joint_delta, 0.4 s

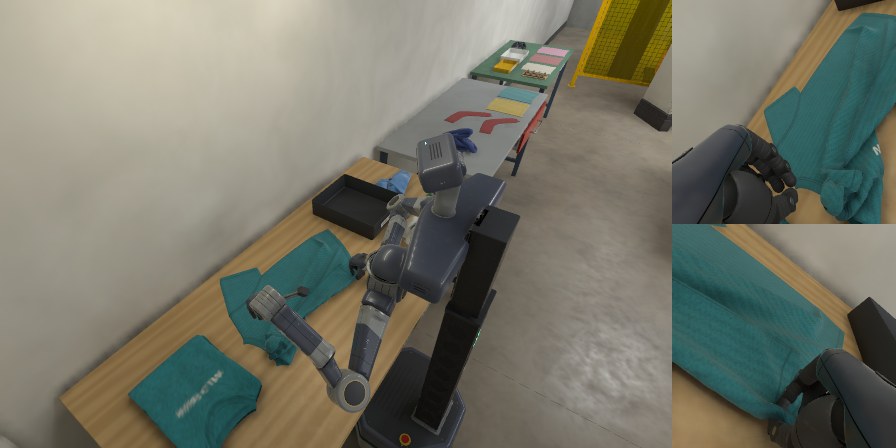R joints 24 53 -119 117 6 -104 113, 342 -49 816, 9 -2 -100, 97 -21 9, 0, tips 15 35 124, 16 58 124, 7 43 69, -10 41 62, -21 40 56. L joints 96 66 -54 103 92 -97 -29, 361 419 1042, 0 0 -100, -87 50 0, 1, tips 16 -42 122, 21 -57 124, 4 -60 124, -12 -58 122, -28 -61 109. Torso joints 571. Base. Camera -201 867 1987, 44 -63 -64, -82 -57 0

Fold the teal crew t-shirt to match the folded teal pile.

R501500499498500503500507t500495501i499505502m500501504r500500504l500499504 L500500500500500500500502t500501501i500499500m500501501r500500500l500500500 B500500500
